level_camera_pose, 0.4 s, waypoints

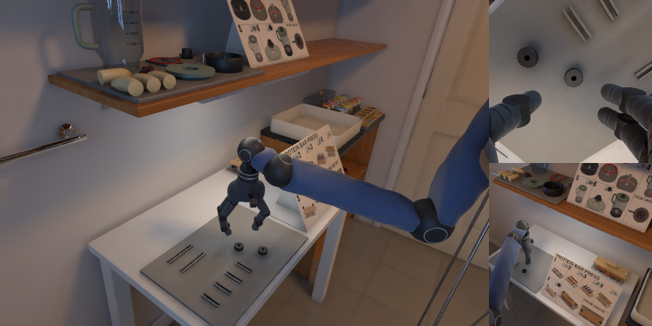R 32 634 799, -4 100 3, -98 -3 -21, 67, tips 0 -45 177, 15 44 178, -15 44 178. Base. Camera 732, 3 46 89, 100 -6 0
R508659450496600503402497479067t500500500i500500500m500500500 B500500500

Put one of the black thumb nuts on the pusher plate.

R509667447500600501402500479067
